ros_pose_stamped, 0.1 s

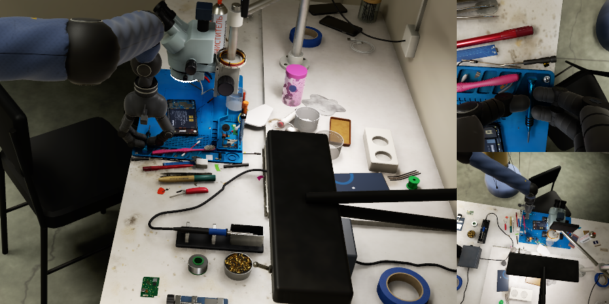R 868 -308 770, 1 3 -100, -70 71 1, 2, tips 0 -16 157, 15 9 159, -15 9 159. Camera -10 -1419 1888, 58 53 -62, 72 -69 8
pose: {position: {x: 0.8684, y: -0.3077, z: 0.7700}, orientation: {x: -0.380, y: 0.925, z: 0.011, w: 0.011}}
gripper: {position: 0.0021}
thumb: {thumb_x: 0.0000, thumb_y: -0.0155, thumb_z: 0.1572}
index: {index_x: 0.0152, index_y: 0.0093, index_z: 0.1588}
middle: {middle_x: -0.0152, middle_y: 0.0088, middle_z: 0.1591}

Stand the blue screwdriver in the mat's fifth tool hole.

pose: {position: {x: 0.8681, y: -0.3081, z: 0.7846}, orientation: {x: -0.380, y: 0.925, z: 0.011, w: 0.011}}
gripper: {position: 0.0000}
thumb: {thumb_x: 0.0000, thumb_y: -0.0051, thumb_z: 0.1516}
index: {index_x: 0.0152, index_y: 0.0009, index_z: 0.1548}
middle: {middle_x: -0.0152, middle_y: 0.0003, middle_z: 0.1551}
